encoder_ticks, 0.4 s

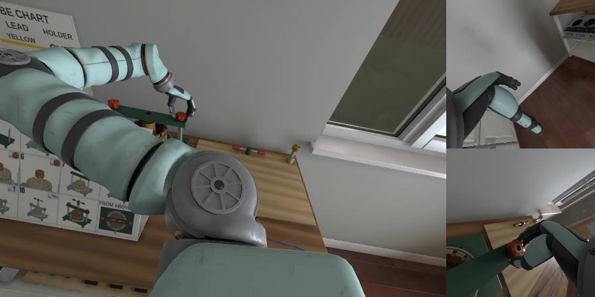R joints 107 34 108 98 -110 -70 73, 228 -654 1006, 0 -1 -100, -89 -46 0, 28, tips 12 19 104, 18 60 105, 4 59 105. L joints -15 92 49 125 115 -93 62, 396 397 1072, 0 0 -100, -100 0 0, 81, tips 13 10 103, 18 -89 104, 3 -89 105. Torso joints 210. Base. Head -85 38. Camera 87 -85 1344, -3 -79 -62, -98 -9 17
3268,2431,3275,3161,792,1246,2881,28,12,19,104,18,60,105,4,59,105,1873,3091,2610,3472,3354,990,2749,81,13,10,103,18,-89,104,3,-89,105,210,0,0,2048,1081,2480

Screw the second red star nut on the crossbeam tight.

3245,2508,3295,3008,775,994,3297,27,11,18,104,18,61,105,3,60,105,1873,3092,2608,3472,3352,992,2749,81,13,10,103,18,-89,104,3,-89,105,210,0,0,2048,1082,2480
